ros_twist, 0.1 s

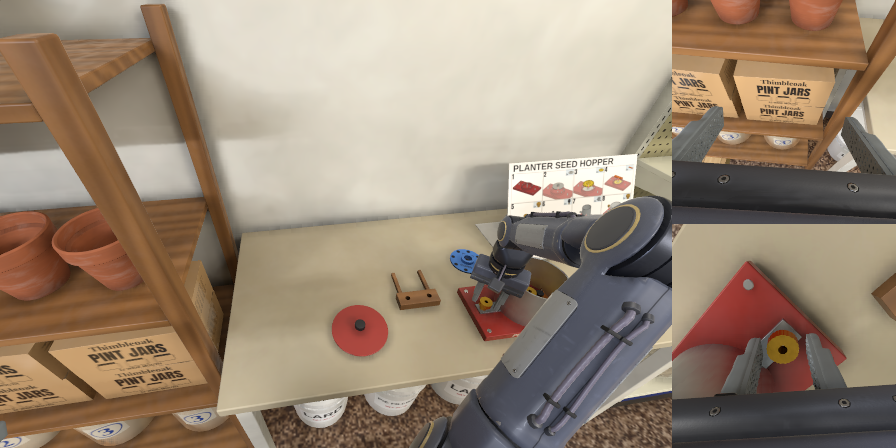R 315 -566 919, 0 0 -100, 84 55 0, 40. L 329 341 1137, 80 -17 -57, -23 -97 -4, 110. Base. Camera 48 -36 1549, 70 -31 -64, -41 -91 0

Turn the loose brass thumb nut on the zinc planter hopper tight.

right_twist: {linear: {x: 0.003, y: 0.003, z: 0.000}, angular: {x: 0.01, y: 0.00, z: 2.04}}
right_gripper: {position: 0.040}
left_twist: {linear: {x: 0.000, y: 0.000, z: 0.000}, angular: {x: 0.00, y: 0.00, z: 0.00}}
left_gripper: {position: 0.110}
cmd_vel: {linear: {x: 0.000, y: 0.000}, angular: {z: 0.00}}
